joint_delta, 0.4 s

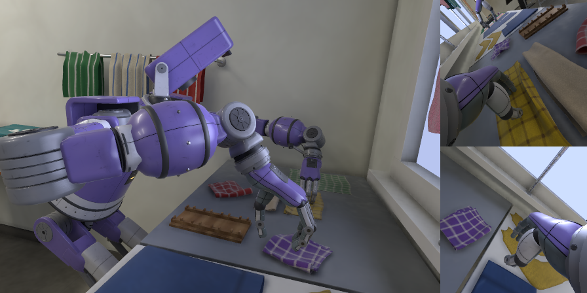R joints 130 78 -81 122 -111 75 -131, 514 -302 894, 0 0 -100, 100 -5 0, 45, tips 15 17 124, 21 77 126, 4 77 125, -13 77 122. L joints 120 42 -86 70 120 -74 -70, 591 171 796, 0 0 -100, 5 100 0, 42, tips 15 -18 124, 21 -75 125, 4 -75 125, -13 -75 121. Torso joints 262. Base. Camera 503 -798 1157, -22 95 -21, 97 23 6

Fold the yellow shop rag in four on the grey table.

R500499500499500500500501t500500500i500500500m500500500r500500500 L496499500499499503498492t500495500i500504500m500504500r500505500
